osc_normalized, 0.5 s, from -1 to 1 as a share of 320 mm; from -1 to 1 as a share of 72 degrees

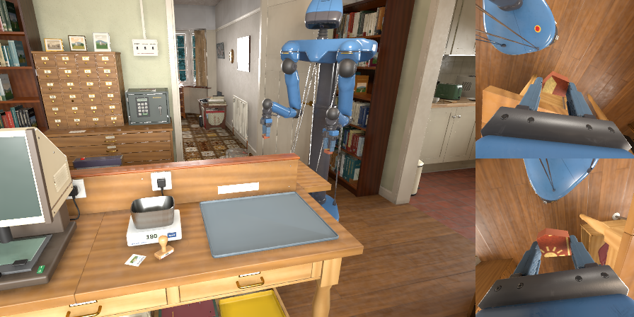R 271 -249 98, 0 -1 -100, 49 87 -1, 57. L 269 249 95, 0 0 -100, 35 94 0, 49. Base. Camera 1921 1012 642, -69 -64 -34, -69 73 0

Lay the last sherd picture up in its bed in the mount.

[0.000, 0.000, 0.000, 0.000, 0.000, 0.000, 0.00, 0.000, 0.000, 0.000, 0.000, 0.000, 0.000, 0.17, 0.096, -0.251, 0.051]
